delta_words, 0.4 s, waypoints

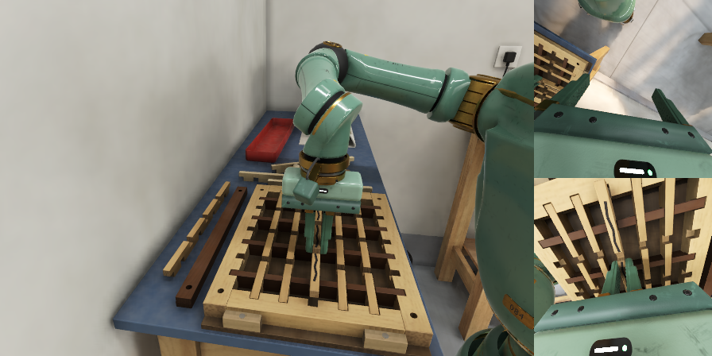R 80 313 429, 0 100 0, -99 0 17, 11. L 263 140 165, 0 100 0, 18 0 -98, 110. Base. Camera 361, 0 42 91, 100 0 0

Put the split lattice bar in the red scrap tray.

R left 10 up 27 away 64 tipaway 0 close 11 L right 0 B500500500
